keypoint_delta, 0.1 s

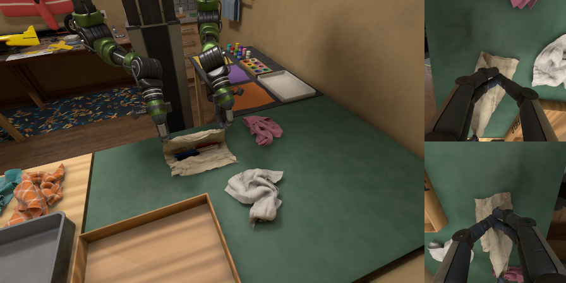R -187 468 502, 3 99 -9, -32 10 94, 0, tips 0 -5 145, 12 3 147, -12 4 147. L 31 472 573, 3 99 -10, 48 -10 -87, 0, tips 0 6 146, 12 -2 147, -12 -3 147. Base. Camera 600, -3 70 72, 100 4 0

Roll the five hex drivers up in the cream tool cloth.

R501503496501500497501500497t500527483i500479488m500477487 L502502495500500498500501498t500473483i500521488m500523487 B500500500
